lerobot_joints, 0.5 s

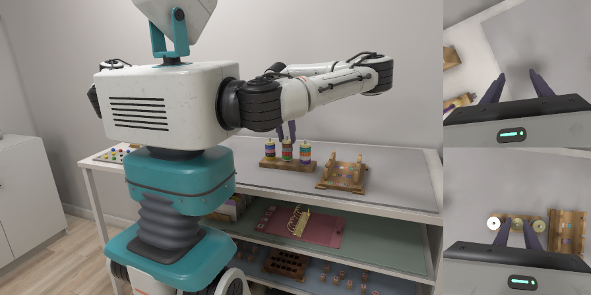R joints 95 38 -93 113 -105 83 -104, 492 -132 119, 34 0 -94, 0 -100 0, 33. L joints 106 49 -110 100 -91 68 -139, 539 244 98, 26 -5 -97, -18 -98 0, 68. Torso joints 360. Base. Camera -515 -503 476, 79 52 -33, 52 -85 -9
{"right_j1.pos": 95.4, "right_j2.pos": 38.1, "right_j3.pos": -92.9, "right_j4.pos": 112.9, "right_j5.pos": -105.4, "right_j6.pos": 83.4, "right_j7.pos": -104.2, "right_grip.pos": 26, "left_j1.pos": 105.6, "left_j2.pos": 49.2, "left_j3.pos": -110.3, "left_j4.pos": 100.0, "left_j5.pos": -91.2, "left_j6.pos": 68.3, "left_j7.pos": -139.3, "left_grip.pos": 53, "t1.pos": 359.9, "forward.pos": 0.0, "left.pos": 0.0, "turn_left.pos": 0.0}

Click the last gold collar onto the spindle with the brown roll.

{"right_j1.pos": 94.8, "right_j2.pos": 38.1, "right_j3.pos": -93.2, "right_j4.pos": 112.8, "right_j5.pos": -106.0, "right_j6.pos": 83.0, "right_j7.pos": -104.0, "right_grip.pos": 0, "left_j1.pos": 105.6, "left_j2.pos": 49.2, "left_j3.pos": -110.3, "left_j4.pos": 100.0, "left_j5.pos": -91.2, "left_j6.pos": 68.2, "left_j7.pos": -139.3, "left_grip.pos": 53, "t1.pos": 360.2, "forward.pos": -0.1, "left.pos": 0.0, "turn_left.pos": 0.0}
